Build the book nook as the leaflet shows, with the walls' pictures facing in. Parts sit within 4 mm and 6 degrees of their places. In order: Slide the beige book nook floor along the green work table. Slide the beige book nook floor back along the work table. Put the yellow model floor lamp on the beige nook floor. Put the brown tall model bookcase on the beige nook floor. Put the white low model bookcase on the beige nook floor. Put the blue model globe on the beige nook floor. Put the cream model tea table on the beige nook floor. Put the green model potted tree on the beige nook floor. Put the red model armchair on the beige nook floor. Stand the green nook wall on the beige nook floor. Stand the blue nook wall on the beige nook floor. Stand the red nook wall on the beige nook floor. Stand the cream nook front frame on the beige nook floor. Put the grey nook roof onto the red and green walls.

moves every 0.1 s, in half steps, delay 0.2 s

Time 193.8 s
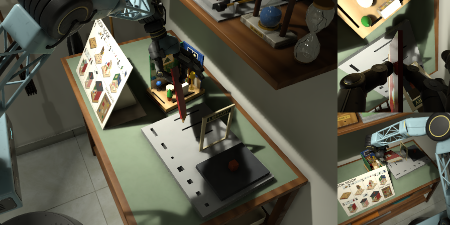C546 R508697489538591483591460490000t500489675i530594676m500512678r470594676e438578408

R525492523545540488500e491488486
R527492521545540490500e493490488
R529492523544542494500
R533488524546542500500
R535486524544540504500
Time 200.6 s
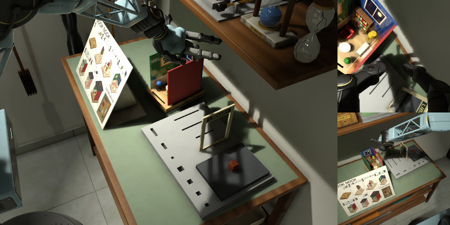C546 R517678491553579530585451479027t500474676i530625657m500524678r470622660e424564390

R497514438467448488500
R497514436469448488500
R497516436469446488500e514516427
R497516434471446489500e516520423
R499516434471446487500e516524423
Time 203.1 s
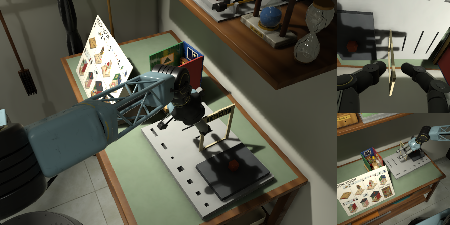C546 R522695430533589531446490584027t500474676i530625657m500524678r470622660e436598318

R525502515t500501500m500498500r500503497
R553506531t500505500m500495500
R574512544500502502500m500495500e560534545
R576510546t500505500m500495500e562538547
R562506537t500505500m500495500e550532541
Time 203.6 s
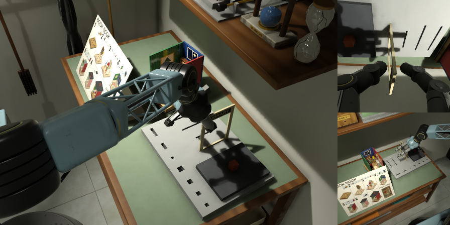C546 R529696434532589531446490584022t500476676i530625657m500521678r470621660e440600321

R545504526t500505500m500495500
R521502511t500505500m500495500
R508500502t500505500m500495500
Rt500505500m500495500
Rt500505500m500495500
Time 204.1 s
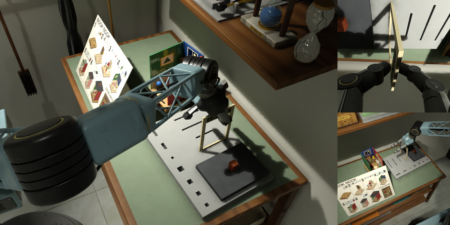C546 R541697441532590531447490584008t500483676i530625657m500514678r470621660e451607330

Rt500501500m500498499
Rt500506497i500497503m500488494r500502498
Rt500513493i500493506m500477488r500498502
Rt500519491i500493506m500471484r500494505
Rt500518491i500492506r500492506
Ri500492506r500492506
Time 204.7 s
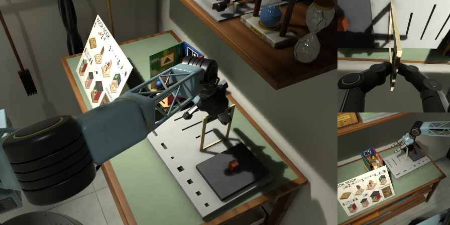C546 R541697441532589531447490584001t500486675i530622659m500510677r470620661e451607330

R500498500i500492506r500494504
R500486500i500492505r500494504
R500472500i500492505r500494504
R498462500i500492505r500494504
R494462502500502500500i500492505
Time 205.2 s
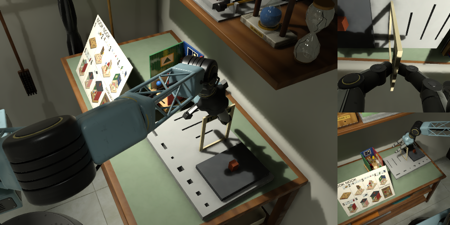C546 R541696441533589531447490584000t500487675i530608669m500510677r470609670e450606330

R473470511502510496500e476464503
R447476521504518494500
R428480536504528496500
R425478548504534500500
R433478559500536506500e470426577
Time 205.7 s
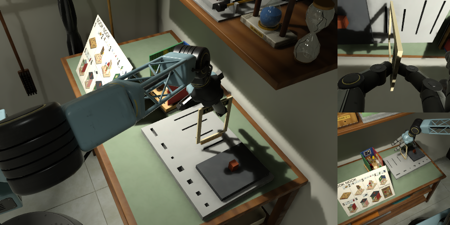C546 R535688443537588530453490587000t500487675i530600675m500510677r470604673e445598331

R441476559498536510500e484444583
R449478561495536510500e488454587
R447480563496536508500e489458592
R445484563496538508500e489466590
R447486561496538506500e489470590
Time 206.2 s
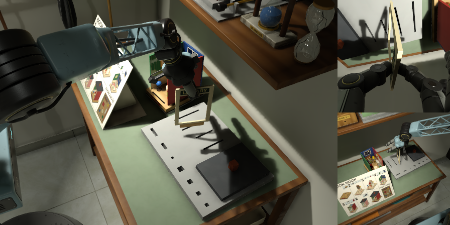C546 R519683457541590517483489598000t500487675i530600675m500510677r470604673e437579351

R447490561496538504500e492478588
R447490563496536502500e494482588
R447492563496536502500e496488586
R449492562496538500500e498494586
R449492562496538498500e498500586
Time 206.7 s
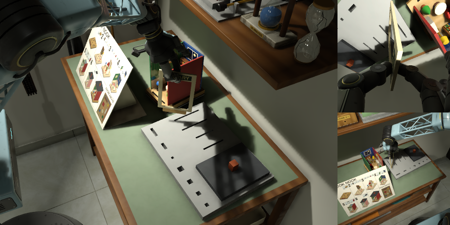C546 R505679472540592500518492598000t500487675i530600675m500510677r470604673e435572374

R449492564496538498500e498504586
R445492563496536496500e498508586
R445496561496536496500e500512586
R449500560494536494500e502518588
R459506560494536492500e503526590
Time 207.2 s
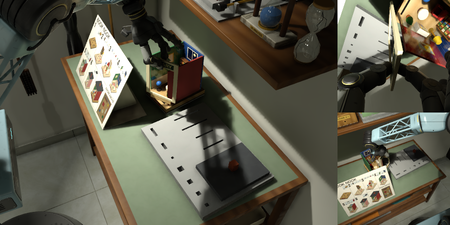C546 R491677488539591483550494587000t500487675i530600675m500510677r470604673e434572396

R477522561497536490500e511536593
R497536558499532488500e518546587
R508546540499522490500
R509544522498512494500
R506526508
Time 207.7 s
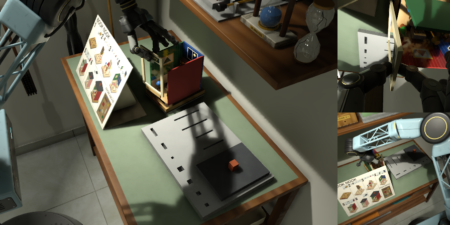C546 R483681504538587468574492566000t500487675i530599675m500510677r470604673e436580420

hold
hold
R498498498502500500500
hold
hold
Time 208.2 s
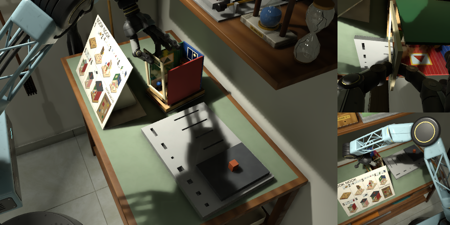C546 R484687507538585465578491562000t500487675i530599675m500510677r470604673e438584426

hold
R506506500
R512510503498500500500
R516512505
R512510507
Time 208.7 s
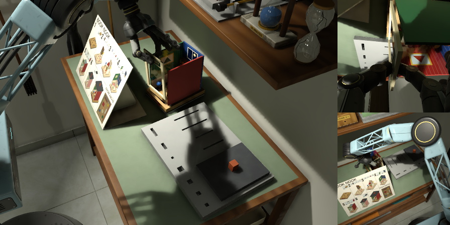C546 R485688507538586465578490562000t500487675i530599675m500510677r470604673e438584425

R506506502
hold
R500500500
hold
hold
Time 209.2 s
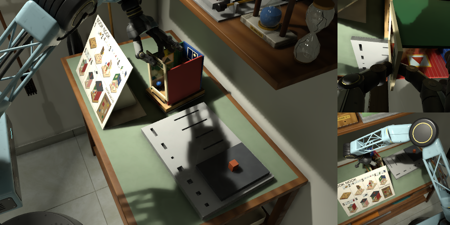C546 R487690508538585465578491562000t500487675i530599675m500510677r470604673e439587427

hold
R500502498
R498506498
R498508500
R498508502
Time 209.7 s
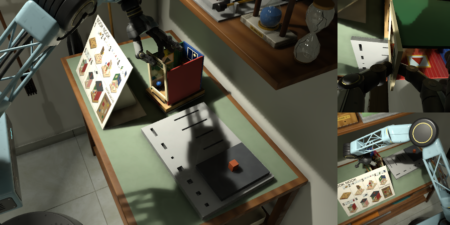C546 R487690507538585465578491562000t500487675i530599675m500510677r470604673e439587427

R498508504
R498506504
R498502504
R498502502500502502500
R500506498502502502500e510506493
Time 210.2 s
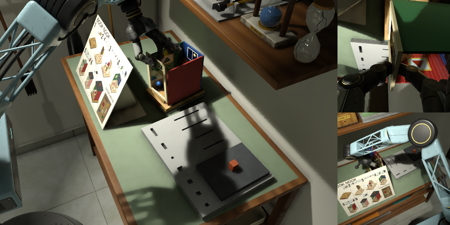C546 R486692508538585465578491562000t500487675i530599675m500510677r470604673e440587428

R504510494504500502500
R509512488506500504500
R509512486508500504500
R509516486508500504500
R509514486506500504500
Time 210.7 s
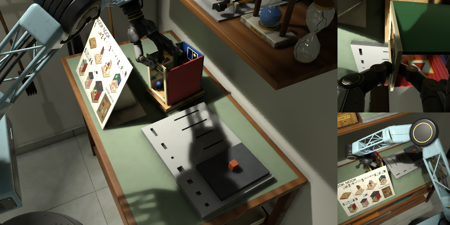C546 R487694507536587467579491561000t500487675i530599675m500510677r470604673e442588426

R504510494
R502506498502500502500
hold
hold
R500506498
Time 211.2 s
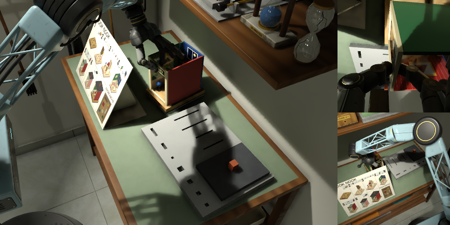C546 R488696505534589470579490561000t500488675i530599675m500510677r470604673e443588422

Rt500509496m500485494
Rt500499500m500499500
R502504498m500501500
hold
Rt500499500m500500499
Rt500499500
Rt500495500i500502499m500504500r500501499
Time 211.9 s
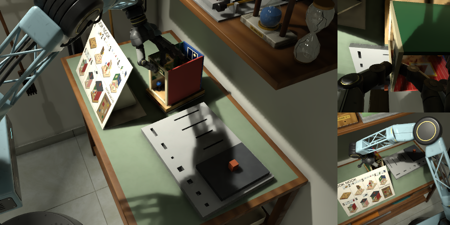C546 R488697505534589470579491561003t500486675i530599675m500512678r470604673e443588422

Rt500492500i500513492m500507500r500511493
R502492494498500498500i500514491m500507500r500516489
R509480486494500496500t500496501i500514491r500515489
R513470481490500494500t500499501i500512491m500501501r500509492
R515468477488502491500i500511491r500505496
R515468477488502491500i500508493r500505496e490492501
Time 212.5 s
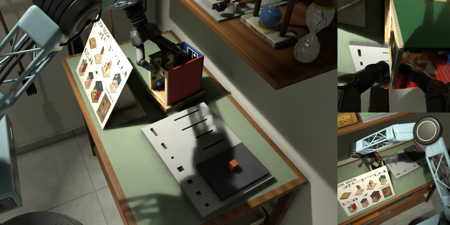C546 R490694503535588468579491561018t500478675i530615665m500520677r470618663e442586422

R515468477488502491500
R513476483492500494500r500504496
R506488492i500501499
hold
Rr500501499
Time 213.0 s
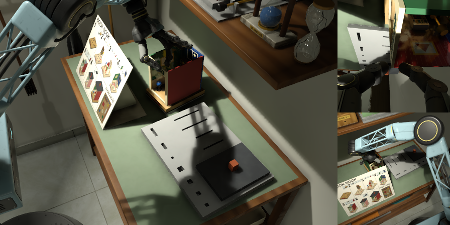C546 R493687498540583461579491561018t500478676i530624657m500519678r470623658e439584422

hold
R503494490500496498500t500497500m500503500
R511482475500490494500t500494500m500507500
R524476453502480492500t500490500m500510500
R535482438504470494500t500490500m500510500e480454421
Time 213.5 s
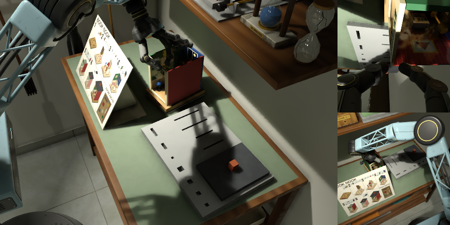C546 R494686497541582461578490562018t500478676i530624657m500520678r470624657e439583421

R546494426504464498500e485458407
R552506421504464502500
R556514419504464506500t500498500
R558520417502464506500
R558524415502462506500
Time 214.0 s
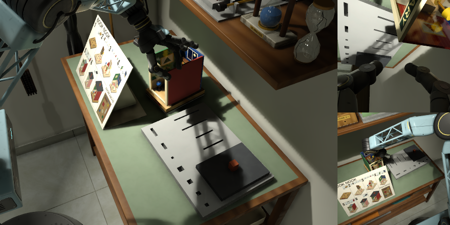C546 R504684482553581475559486580041t500467676i530625657m500531678r470624657e434573402

R554528419502462504500
R554530419502462502500
R554532421500462500500
R552532421500462498500e504510424
R552534423500464496500e508516422
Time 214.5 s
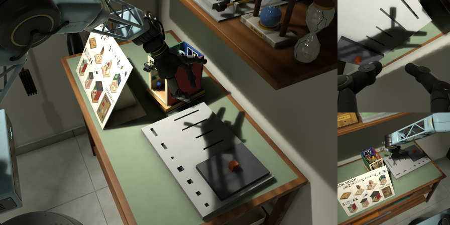C546 R518690461554584495529487595042t500466676i530625657m500532678r470624657e432569381

R552538421500464494500e512520423
R552538423498462494500e514524425
R552538423498462494500e514530427
R554540423498464492500e516536427
R554542421499464490500e516540427
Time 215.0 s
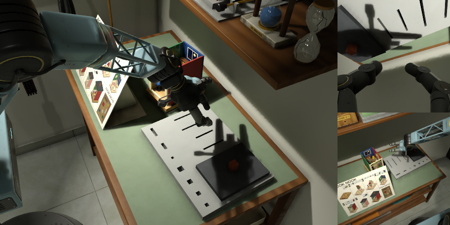C546 R534701439555582515491488599042t500466676i530625657m500532678r470624657e435575357

R552542421499464488500e518542429
R550540422499466486500e516544431
R550540426499468486500e517546439
R543538436499472488500e516544451
R532538454499480490500
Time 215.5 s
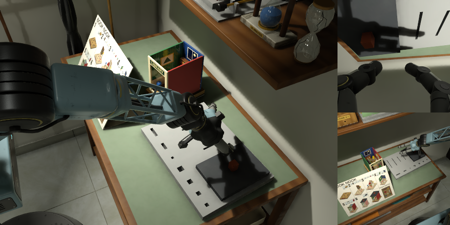C546 R546710421556578530462492592042t500466676i530625657m500532678r470624657e439584342

R519532473498488494500
R509516488500494496500
hold
R500498496
hold
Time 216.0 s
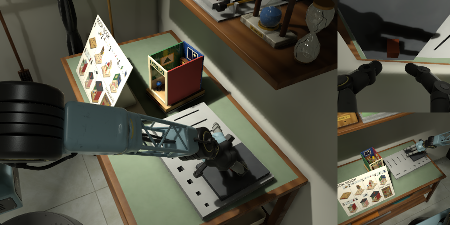C546 R553719412555574539447496585042t500466676i530625657m500532678r470624657e442593334

hold
hold
R500512500t500503500m500496500
R500526500500502502500t500505500m500494500
R500536498t500505500
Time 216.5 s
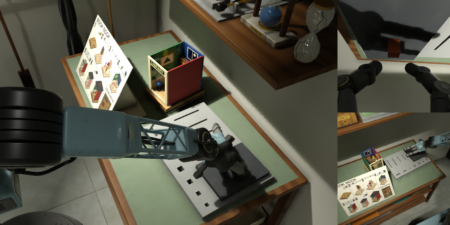C546 R553719411556574539447496585042t500466676i530625657m500532678r470624657e442593333

R500536500t500505500m500494500
R500528500t500505500m500494500
R500520498t500505500m500494500
Rt500505500m500494500
R500504500t500505500m500494500
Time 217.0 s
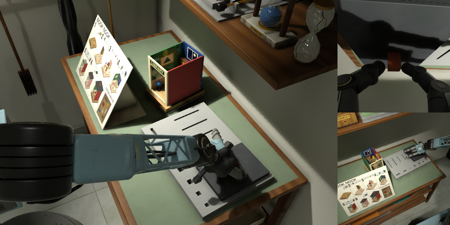C546 R553727411555574538448495585028t500472676i530625657m500524678r470624657e446603325

Rt500505500m500499500
Rt500507497i500498502m500488495r500498502
Rt500513495i500493506m500477490r500493506
Rt500519491i500493506m500468484
Ri500492506m500469485r500492506
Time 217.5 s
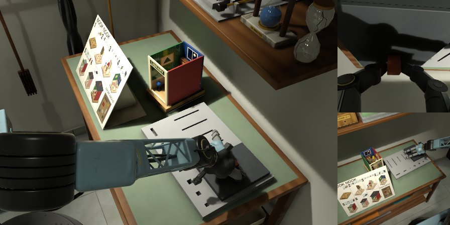C546 R553728411555574538448495585020t500477676i530624657m500520679r470624657e446605324

Rt500519492i500492506m500469485r500492506
R498496500i500492506r500492506
R498482502i500492505r500492505
R494464508i500492505r500492505
R479450527i500492505r500492505
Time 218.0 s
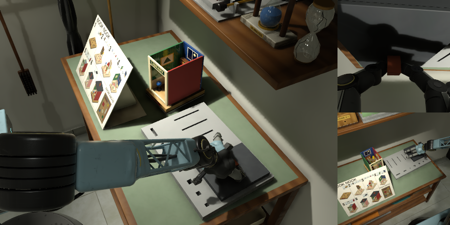C546 R553728411555574538448495585017t500478675i530613667m500519678r470612667e446605324

R464442548500498502500i500492505r500492505
R453438566500496502500i500493504r500492504
R446432575500496500500
R442434577500496500500
R442434575500496500500i500498501r500497501e468446536
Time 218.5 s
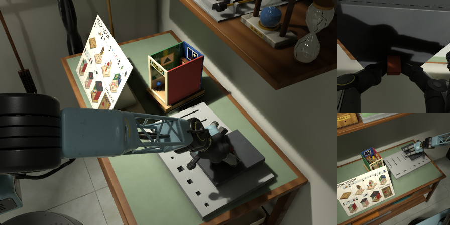C546 R547715420554574539447495584017t500478675i530601674m500519678r470600674e441592333

R442434581500494500500e466448540
R442434579
R442434577500496500500
R440434577500494500500
R442436577500494500500e462458538
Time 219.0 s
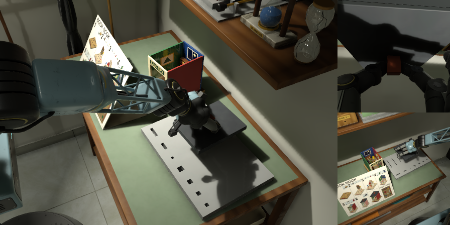C546 R532698440553574541444495583017t500478675i530598675m500519678r470595676e432578342

R442436577500496500500e466466532
R444438577500496500500e469470528
R448442571500496500500e473474527
R459464554500496500500e483482523
R472484537e491488520
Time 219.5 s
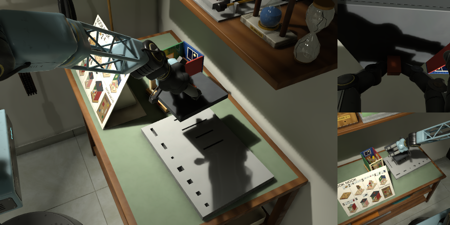C546 R516681460552574542441496580017t500478675i530598675m500519678r470595676e422567353

R485496519502498500500
hold
hold
hold
R500500500
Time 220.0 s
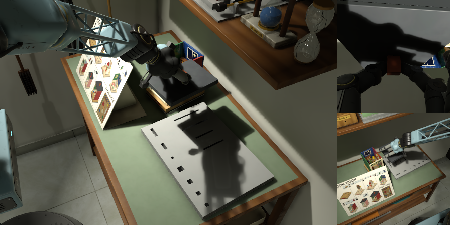C546 R510677469551574543439496579017t500478675i530598675m500519678r470595676e419564357

hold
hold
R499500522
R496500544
R495500556
R495500554e523510529
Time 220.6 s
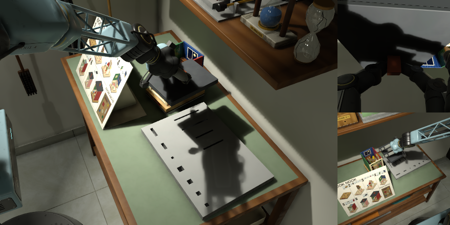C546 R510677473551574544439495579017t500478675i530598675m500519678r470595676e421564360

R495500552
R495502552
R493500552
R493500552
R495500554e527514529
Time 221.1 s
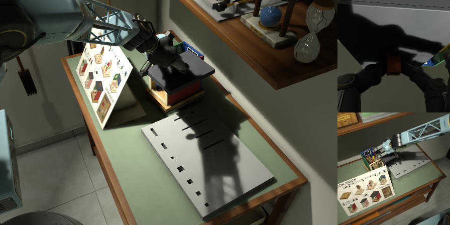C546 R509677485551574543439496579017t500478675i530598675m500519678r470595676e426566367

R495502552
R495502552
R495500552
R495502554
R495502552500500502500
